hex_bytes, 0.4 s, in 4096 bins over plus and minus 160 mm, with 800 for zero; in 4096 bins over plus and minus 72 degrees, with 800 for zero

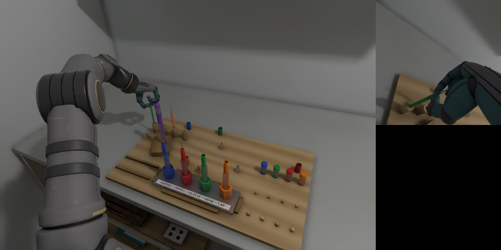R -165 430 710, 5 100 3, 84 -6 54, 0, tips 15 30 90, 16 45 92, 5 37 57. Base. Camera 1354, -5 59 81, 100 9 0

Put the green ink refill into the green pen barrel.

80080C73E800800800FFF800800800800800800800800800800800800
